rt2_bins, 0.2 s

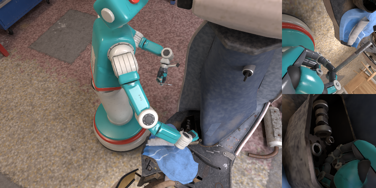R 317 -336 311, 2 1 -100, 91 42 2, 0, tips 12 27 69, 13 36 71, 4 29 42, -6 28 38, -14 27 34. L 252 -81 479, -59 -79 18, 11 14 98, 0, tips 10 -24 72, 12 -34 73, 4 -29 43, -6 -28 38, -14 -27 35. Camera 71 -689 1342, 7 56 -83, 96 -28 -11

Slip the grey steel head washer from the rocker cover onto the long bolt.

0 128 128 128 126 128 128 255 128 127 129 128 129 129 128 128 129 128 128 128 128 128 129 128 128 128 128 128 128 255 129 129 129 128 128 128 128 128 128 128 128 128 128 127 128
